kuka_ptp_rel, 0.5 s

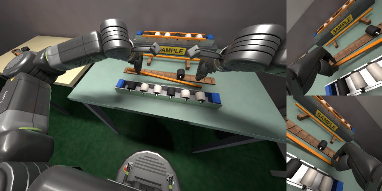R joints 121 44 -98 120 67 -79 79, 512 -131 78, 5 0 -100, 100 1 5, 0, tips 13 41 123, 17 49 125, 6 44 63, -10 42 56, -22 42 51. L joints 100 43 -73 121 59 -94 72, 509 136 78, 5 0 -100, -100 0 -5, 0, tips 16 -37 124, 16 -57 125, 6 -45 63, -10 -43 56, -22 -41 51. Torso joints 168. Base. Camera 164 19 386, 55 17 -82, 23 -97 -4

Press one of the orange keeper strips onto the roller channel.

R: PTP_REL {A1 -2.22, A2 -0.29, A3 -0.79, A4 -0.52, A5 -2.82, A6 2.41, A7 -0.69}
R: GRIP(15.0)
R: SET_thumb({thumb_x -2.7, thumb_y -32.8, thumb_z 7.7})
R: SET_index({index_x -3.7, index_y 38.2, index_z 10.0})
R: SET_middle({middle_x 0.0, middle_y -1.4, middle_z 9.5})
R: SET_ring({ring_x 0.2, ring_y -2.5, ring_z 8.8})
R: SET_little({little_x 0.4, little_y -2.1, little_z 6.2})
L: GRIP(0.1)
